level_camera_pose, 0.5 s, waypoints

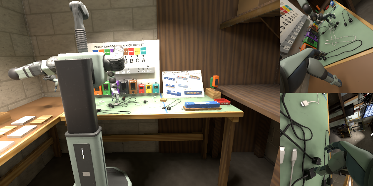R -249 384 1226, -27 94 -21, 60 0 -80, 61, tips 13 2 104, 20 76 105, 6 76 105, -8 34 56. L -741 273 1273, 1 100 0, -92 1 -39, 81, tips 13 10 103, 18 -89 104, 3 -90 105, -11 -90 102. Base. Camera 447, -1 25 97, 100 5 0
R438596556473594479560500420061t500500500i500500500m500500500r500500500 L315568568501600500408501461081t500500500i500500500m500500500r500500500 B500500500

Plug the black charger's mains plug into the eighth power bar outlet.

R436599553466583456576497435041t500511500i500489500m500489500 B500499500
